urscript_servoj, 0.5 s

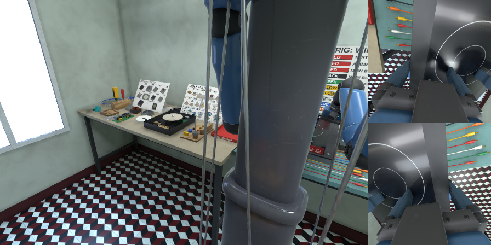R joints -12 8 112 8 -111 15, 480 -99 224, 11 15 -98, 2 -99 -15, 94. L joints -12 8 111 9 -111 15, 481 100 224, 11 -16 -98, -2 -99 16, 94. Torso joints 788. Base. Camera -508 -76 612, 73 57 -38, 61 -79 -2
servoj([-0.2162, 0.1418, 1.9469, 0.1354, -1.9378, 0.2672]) # right
rq_move(0) # right
servoj([-0.2067, 0.1444, 1.9415, 0.1490, -1.9390, 0.2565]) # left
rq_move(0) # left
set_torso([0.788])
set_base([0.000, 0.000, 0.0000])

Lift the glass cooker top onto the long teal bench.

servoj([-0.1971, 0.2691, 1.6358, 0.1745, -1.8219, 0.2257]) # right
servoj([-0.1987, 0.2669, 1.6348, 0.1765, -1.8211, 0.2452]) # left
set_base([0.000, 0.000, 0.0003])
